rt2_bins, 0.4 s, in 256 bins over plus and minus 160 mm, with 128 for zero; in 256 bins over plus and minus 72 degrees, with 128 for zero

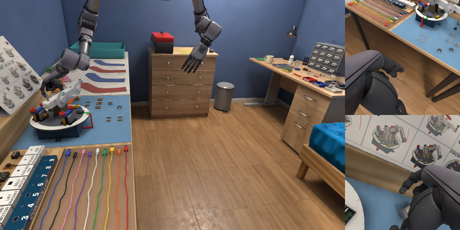R 227 -522 111, 11 -1 -99, -27 -96 -2, 40, tips 15 10 116, 24 87 123, 5 43 74, -11 40 66, -27 37 59. L 179 210 268, -53 -26 -81, -77 55 32, 96, tips 15 12 123, 26 -105 124, 5 -106 125, -16 -106 122, -40 -102 103. Base. Camera 1364 -141 568, -86 20 -46, 20 98 5

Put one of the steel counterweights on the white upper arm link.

0 72 155 114 135 133 127 184 128 132 126 128 122 121 128 128 128 128 128 128 128 128 128 128 128 128 128 128 128 0 128 128 128 128 128 128 128 128 128 128 128 128 128 128 128 128 128 128
